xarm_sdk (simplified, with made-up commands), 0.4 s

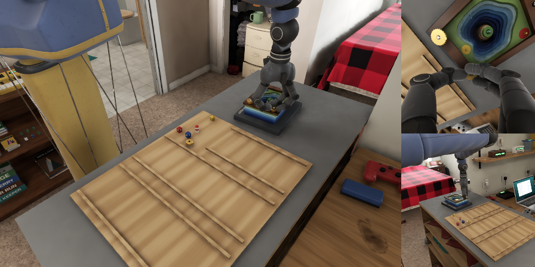R 845 38 939, 0 0 -100, 80 60 0, 3, tips 0 -14 158, 15 3 156, -15 20 160. Camera 953 -728 1438, -35 69 -63, 91 42 -4
arm.set_servo_cartesian([844.8, 37.9, 938.5, 179.8, -0.2, 126.9])
arm.set_gripper_position(15)
arm.move_thumb(0.0, -13.7, 158.2)
arm.move_index(15.2, 2.9, 155.9)
arm.move_middle(-15.2, 20.0, 160.1)

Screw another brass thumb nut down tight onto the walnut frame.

arm.set_servo_cartesian([844.8, 37.5, 938.5, 179.8, -0.4, 121.8])
arm.set_gripper_position(0)
arm.move_thumb(0.0, 1.5, 148.0)
arm.move_index(15.2, 6.2, 159.7)
arm.move_middle(-15.2, -0.7, 148.8)
